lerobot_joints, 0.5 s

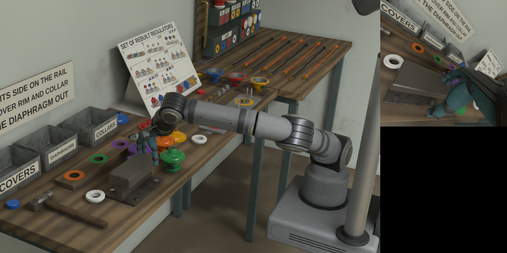R joints 97 -59 98 68 30 70 50, 505 284 117, 0 0 -100, 86 -52 0, 66, tips 13 0 105, 20 79 105, 5 78 105. Torso joints 405. Base. Camera -179 1456 850, 39 -82 -42, -89 -45 4
{"j1.pos": 97.1, "j2.pos": -58.6, "j3.pos": 97.8, "j4.pos": 68.3, "j5.pos": 30.4, "j6.pos": 70.0, "j7.pos": 50.4, "grip.pos": 82, "thumb_x.pos": 12.8, "thumb_y.pos": -0.3, "thumb_z.pos": 104.5, "index_x.pos": 20.2, "index_y.pos": 78.7, "index_z.pos": 105.2, "middle_x.pos": 5.2, "middle_y.pos": 78.1, "middle_z.pos": 105.4, "t1.pos": 405.3, "forward.pos": 0.0, "left.pos": 0.0, "turn_left.pos": 0.0}

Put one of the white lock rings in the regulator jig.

{"j1.pos": 96.9, "j2.pos": -58.6, "j3.pos": 97.8, "j4.pos": 68.6, "j5.pos": 30.4, "j6.pos": 69.8, "j7.pos": 50.4, "grip.pos": 82, "thumb_x.pos": 12.9, "thumb_y.pos": 0.5, "thumb_z.pos": 104.4, "index_x.pos": 19.9, "index_y.pos": 78.5, "index_z.pos": 105.5, "middle_x.pos": 5.2, "middle_y.pos": 78.2, "middle_z.pos": 105.3, "t1.pos": 405.3, "forward.pos": 82.7, "left.pos": 77.2, "turn_left.pos": 0.0}
